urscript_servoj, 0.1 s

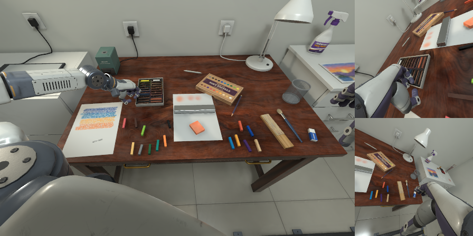R joints 111 53 -80 129 -99 94 -105, 449 -168 1080, 0 0 -100, 100 0 0, 96, tips 15 -12 123, 21 106 124, 4 106 125, -13 107 122, -28 104 102. L joints 75 91 -98 103 87 -28 -3, 482 478 800, 5 0 -100, -97 25 -5, 6, tips 18 -32 107, 18 -62 108, 6 -43 74, -10 -40 66, -21 -39 60. Torso joints 619. Base. Camera 117 36 1325, 55 30 -78, 47 -88 0
servoj([1.9304, 0.9328, -1.3947, 2.2576, -1.7354, 1.6342, -1.8369]) # right
rq_move(0) # right
set_thumb([0.015, -0.012, 0.123]) # right
set_index([0.021, 0.106, 0.124]) # right
set_middle([0.004, 0.106, 0.125]) # right
set_ring([-0.013, 0.107, 0.122]) # right
set_little([-0.028, 0.104, 0.102]) # right
servoj([1.3083, 1.5874, -1.7082, 1.7940, 1.5111, -0.4876, -0.0568]) # left
rq_move(240) # left
set_thumb([0.018, -0.032, 0.107]) # left
set_index([0.018, -0.062, 0.108]) # left
set_middle([0.006, -0.043, 0.074]) # left
set_ring([-0.010, -0.040, 0.066]) # left
set_little([-0.021, -0.039, 0.060]) # left
set_torso([0.619])
set_base([0.000, 0.000, 0.0000])

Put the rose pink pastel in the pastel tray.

servoj([1.3011, 1.6231, -1.7105, 1.7543, 1.9543, -0.5569, -0.6849]) # left
set_thumb([0.018, -0.031, 0.107]) # left
set_middle([0.006, -0.044, 0.073]) # left
set_ring([-0.010, -0.041, 0.066]) # left
set_little([-0.021, -0.039, 0.059]) # left
set_base([0.000, 0.000, 0.0001])
